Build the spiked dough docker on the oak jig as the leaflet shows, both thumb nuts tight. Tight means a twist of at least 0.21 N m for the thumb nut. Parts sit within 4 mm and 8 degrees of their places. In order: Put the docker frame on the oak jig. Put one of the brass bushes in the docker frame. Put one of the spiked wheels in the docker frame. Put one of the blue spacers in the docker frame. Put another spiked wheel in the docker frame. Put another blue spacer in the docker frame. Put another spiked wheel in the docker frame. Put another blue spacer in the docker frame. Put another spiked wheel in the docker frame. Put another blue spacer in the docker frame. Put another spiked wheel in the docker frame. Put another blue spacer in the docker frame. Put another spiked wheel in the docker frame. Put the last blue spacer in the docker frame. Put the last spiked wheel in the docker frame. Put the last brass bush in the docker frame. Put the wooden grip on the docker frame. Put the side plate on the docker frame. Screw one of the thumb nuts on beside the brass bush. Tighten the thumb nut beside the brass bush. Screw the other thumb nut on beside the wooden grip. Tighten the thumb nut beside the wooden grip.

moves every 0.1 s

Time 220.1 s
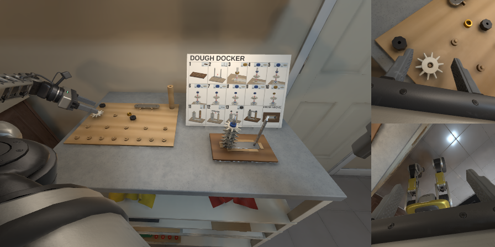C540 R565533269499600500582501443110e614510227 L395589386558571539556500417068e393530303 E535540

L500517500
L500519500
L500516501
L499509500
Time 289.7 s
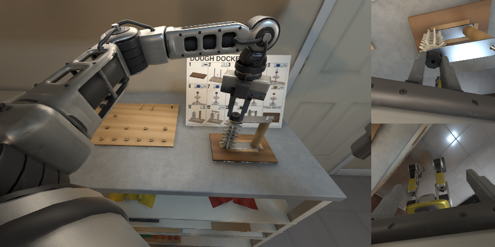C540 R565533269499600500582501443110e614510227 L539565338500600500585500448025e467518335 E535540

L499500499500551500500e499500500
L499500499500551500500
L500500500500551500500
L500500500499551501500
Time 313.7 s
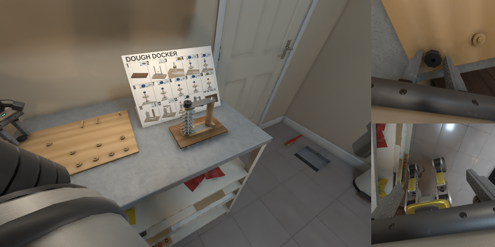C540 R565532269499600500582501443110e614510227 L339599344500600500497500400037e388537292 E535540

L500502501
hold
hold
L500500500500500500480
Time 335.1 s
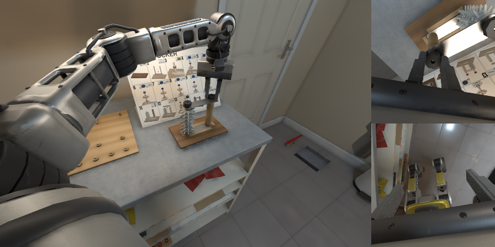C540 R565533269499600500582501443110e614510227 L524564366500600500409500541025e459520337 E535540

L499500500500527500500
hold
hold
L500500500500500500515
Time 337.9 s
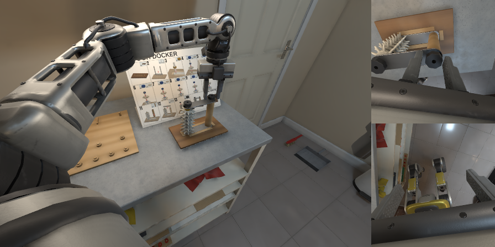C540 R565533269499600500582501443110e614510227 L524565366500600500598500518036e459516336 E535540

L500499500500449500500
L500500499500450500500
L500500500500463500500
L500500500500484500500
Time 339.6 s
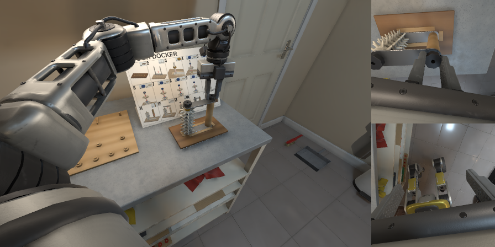C540 R565533269499600500582501443110e614510227 L524564366500600500600500508025e459517336 E535540

L499501499500551500500
L499501499500551500500
L499501500500552500500
L499501500500552500500
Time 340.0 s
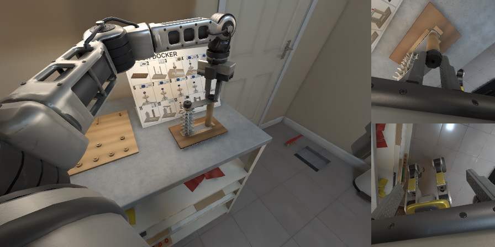C540 R565533269499600500582501443110e614510227 L524564366500600500582500443025e459517336 E535540

L499501500500551500500
L499501500500551500500
L499501500500552500500
L499501500500552500500
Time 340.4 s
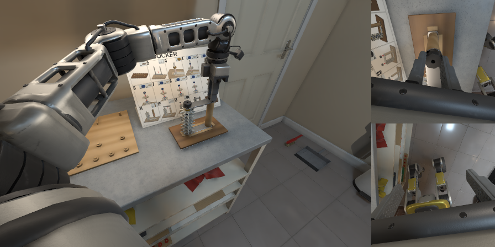C540 R565533269499600500582501443110e614510227 L524565366500600500508500400025e459518336 E535540

L499501500500552500500
L499501500500551500500
L499501500500551500500
L499501500500551500500
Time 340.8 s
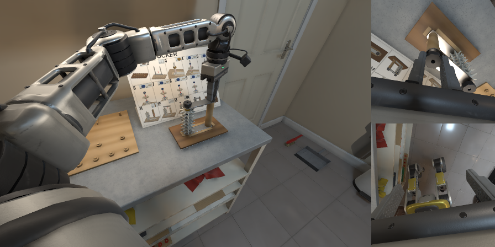C540 R565533269499600500582501443110e614510227 L524565366500600500435500424025e459520336 E535540

L499501500500551500500e499499500
L499500500500551500500
L499500500500551500500
L499501500500551500500
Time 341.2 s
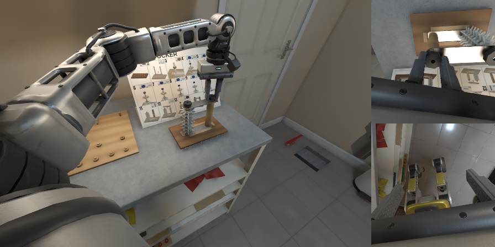C540 R565533269499600500582501443110e614510227 L524565366500600500400500493025e459520337 E535540

L499501500500551500500
L499501500500551500500
L499501500500537500500
L499501500500516500500
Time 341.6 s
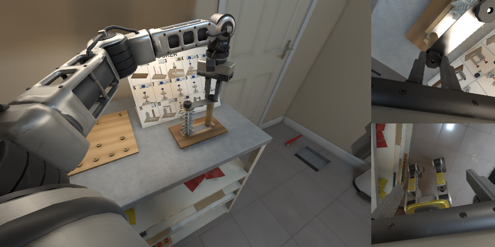C540 R565533269499600500582501443110e614510227 L524565366500600500419500559025e459521337 E535540

L499501500500504500500
hold
L499501500500500500515
L499501500500499500511
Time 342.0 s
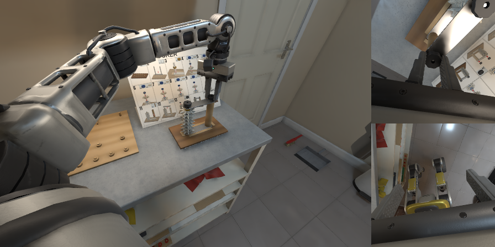C540 R565533269499600500582501443110e614510227 L524565366500600500422500562027e459521337 E535540

hold
hold
hold
L501499500500486500500
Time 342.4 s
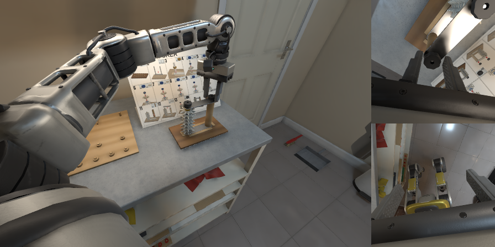C540 R565533269499600500582501443110e614510227 L524565366500600500421500561036e458521337 E535540

L500499500500465500500
L500500500500453500500
L500500500500450500500e499496499
L500500500500449500500
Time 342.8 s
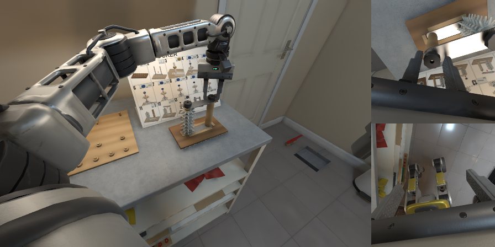C540 R565533269500600500582501443110e614510227 L524565366500600500400500502036e459520337 E535540

L500500499500449500500
L500500500500449500500
L500500500500449500500
L500500500500449499500
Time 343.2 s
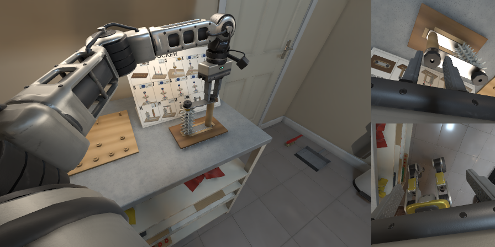C540 R565533269499600500582501443110e614510227 L524565366500600500428500430036e459519336 E535540

L500500500500449499500
L500500500500449500500e500495499
L500500500500449500500
L501500500500449500500
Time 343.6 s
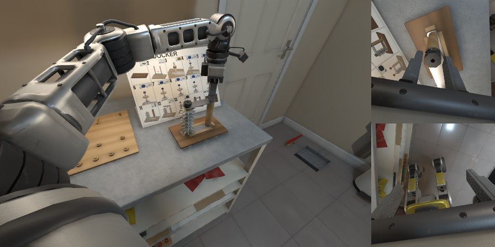C540 R565533269499600500582501443110e614510227 L524565366500600500498500400036e458518336 E535540

L500500500500449500500
L500500500500449500500
L500500500500449500500
L500500500500450500500
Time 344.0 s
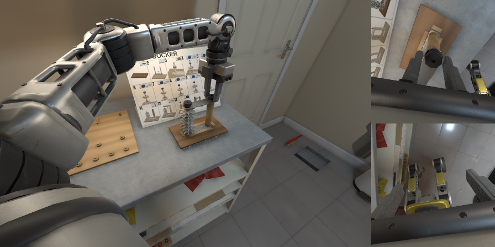C540 R565533269499600500582501443110e614510227 L524565366500600500562500422036e459518336 E535540

L500500500500450500500
L500500500500449500500
L500500500500449500500e500495499
L500500500500449500500
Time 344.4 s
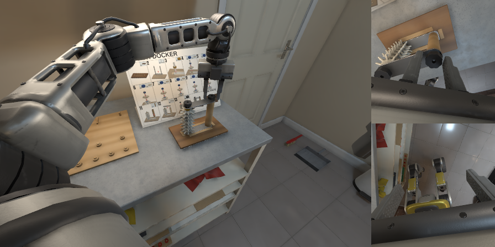C540 R565533269500600500582501443110e614510227 L524565366500600500600500498036e459516336 E535540

L500499500500449500500
L500500500500449500500
L500500500500449500500
L500500499500463500500
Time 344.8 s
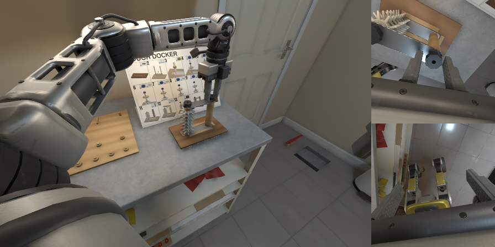C540 R565533269500600500582501443110e614510227 L524564366500600500572500569036e459515336 E535540

L500500500500484500500
hold
hold
L500500500500500500481
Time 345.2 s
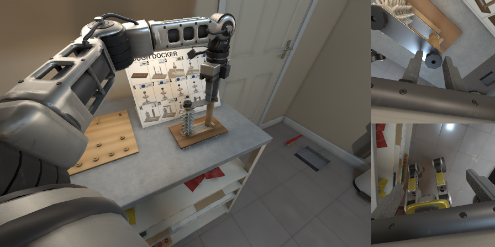C540 R565533269499600500582501443110e614510227 L524564366500600500561500579036e459515336 E535540

hold
L500501499
hold
hold
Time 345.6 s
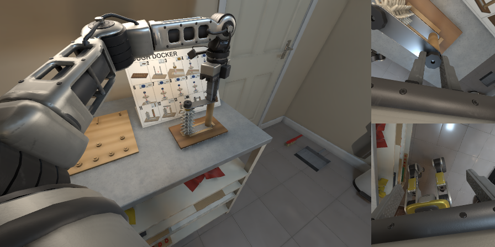C540 R565533269499600500582501443110e614510227 L524564366500600500561500579025e459515336 E535540

L499500499500514500500
L499501500500535500500
L499501500500548500500
L499501499500551500500
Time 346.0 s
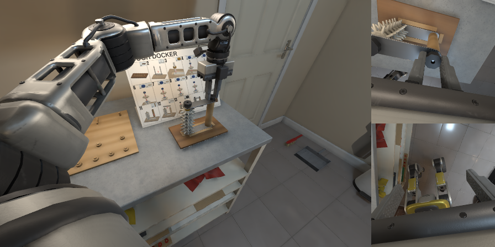C540 R565533269499600500582501443110e614510227 L524564366500600500593500536025e459516336 E535540

L499501499500551500500e498500500
L499501500499552500500
L499501500499552500500
L499501499500552500500
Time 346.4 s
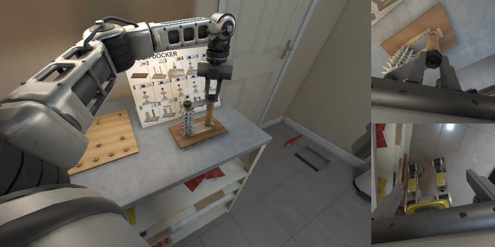C540 R565533269499600500582501443110e614510227 L524564366500600500592500460025e459517336 E535540

L499501499500552500500
L499501499500551500500
L499501499500551501500
L499501500500552501500
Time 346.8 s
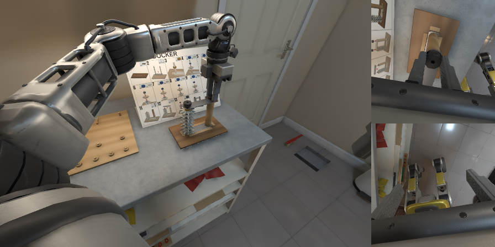C540 R565533269499600500582501443110e614510227 L524564366500600501537501407025e459518336 E535540

L498501500499552500500
L498501500500552500500
L498501500500552500500e499499500
L499501500500551501500
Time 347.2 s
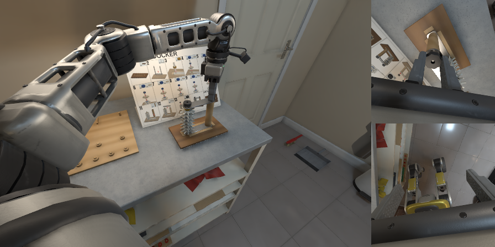C540 R565533269499600500582501443110e614510227 L524564366501600500460500408025e458518336 E535540

L499501500500551501500
L499501500500552500500
L498501500500552500500
L499501500500551500500
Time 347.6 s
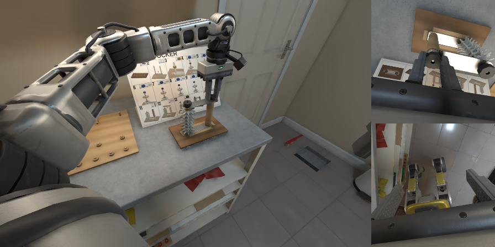C540 R565533269499600500582501443110e614510227 L524564366500600500407500464025e459519336 E535540

L499501500500551500500
L499501500500551500500
L499500500500551500500
L499500500500551500500
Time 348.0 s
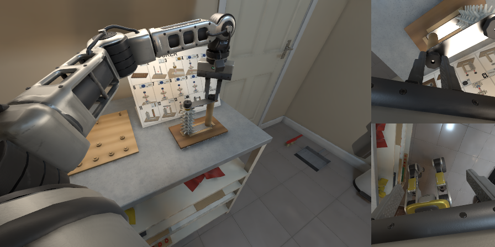C540 R565533269499600500582501443110e614510227 L524564366500600500409500541025e459520337 E535540

L499500500500537500500
L500500500500516500500
hold
hold
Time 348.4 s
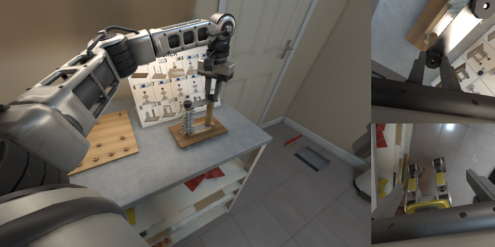C540 R565533269499600500582501443110e614510227 L524565366500600500421500561025e459521337 E535540

L500500500500500500514
L500500500500500500511
hold
hold
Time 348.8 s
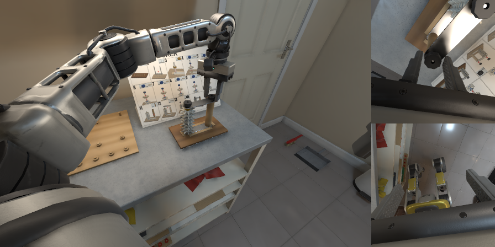C540 R565533269499600500582501443110e614510227 L524565366500600500421500561036e459521337 E535540

L500500500500495500500
L500500500500476500500e498496499
L500500500500458500500
L500500500500450500500
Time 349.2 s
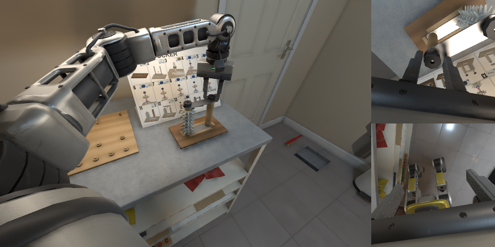C540 R565533269500600500582501443110e614510227 L524565366500600500402500521036e459520337 E535540

L500500500500449500500
L500500500500449500500
L500500500500449500500
L500500500500449500500
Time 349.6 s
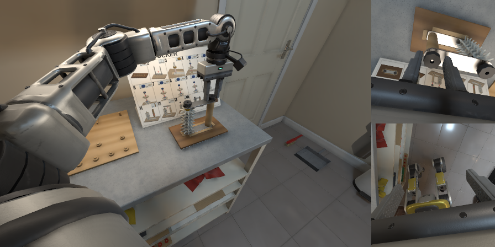C540 R565533269499600500582501443110e614510227 L524565366500600500416500446036e459520337 E535540

L500500500500449500500
L500500500500449500500e499495499
L500500500501449500500
L500500500500449500500
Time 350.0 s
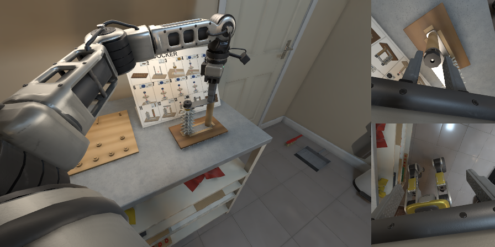C540 R565533269499600500582501443110e614510227 L524565366500600500479500402036e459518336 E535540

L500500500500449499500
L500500500500449500500
L500500500500450500500
L500500500500450500500
